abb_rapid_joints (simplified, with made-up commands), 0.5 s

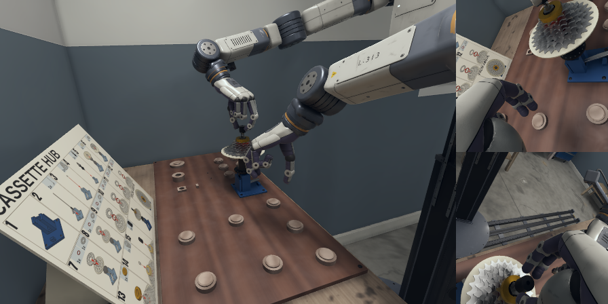R joints 71 1 -86 40 110 -93 -115, 540 15 1044, -1 2 -100, -88 47 2, 25, tips 15 27 124, 24 66 125, 6 67 125, -10 40 66, -22 39 60. L joints 44 55 -84 112 22 -45 54, 462 177 963, 0 0 -100, -91 42 0, 61, tips 15 -8 124, 24 -85 125, 6 -85 125, -10 -40 66, -21 -39 60. Torso joints 922. Base. Camera 488 693 1210, 13 -93 -34, -99 -13 -5
T_ROB_R: MoveAbsJ [70.7,1.1,-86.0,40.4,109.9,-92.7,-114.6], v10, fine, tool0;
T_ROB_R: g_MoveTo 24.6;
T_ROB_R: Set_thumb [15.1,27.1,124.1];
T_ROB_R: Set_index [24.1,66.1,124.9];
T_ROB_R: Set_middle [6.1,67.2,124.7];
T_ROB_R: Set_ring [-10.2,40.4,65.7];
T_ROB_R: Set_little [-21.6,39.4,59.6];
T_ROB_L: MoveAbsJ [44.2,54.9,-83.8,112.0,22.0,-45.1,53.9], v10, fine, tool0;
T_ROB_L: g_MoveTo 61.3;
T_ROB_L: Set_thumb [15.1,-8.5,124.4];
T_ROB_L: Set_index [23.5,-84.6,125.4];
T_ROB_L: Set_middle [6.1,-85.1,125.3];
T_ROB_L: Set_ring [-9.8,-40.5,65.7];
T_ROB_L: Set_little [-21.1,-39.4,59.8];
Set_torso [921.5];
Set_base [0.0,0.0,0.0];

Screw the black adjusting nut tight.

T_ROB_R: MoveAbsJ [70.3,2.9,-85.3,43.2,110.0,-90.5,-110.6], v30, fine, tool0;
T_ROB_R: g_MoveTo 12.4;
T_ROB_R: Set_thumb [15.2,33.2,124.1];
T_ROB_R: Set_index [24.1,60.8,124.9];
T_ROB_R: Set_middle [6.0,59.8,124.8];
T_ROB_R: Set_ring [-10.3,40.4,65.7];
T_ROB_R: Set_little [-21.1,39.5,59.6];
T_ROB_L: g_MoveTo 61.7;
T_ROB_L: Set_thumb [15.2,-7.9,124.4];
T_ROB_L: Set_index [23.5,-84.8,125.4];
T_ROB_L: Set_middle [6.0,-84.9,125.6];
T_ROB_L: Set_ring [-9.9,-40.5,65.0];
T_ROB_L: Set_little [-20.8,-39.5,60.0];
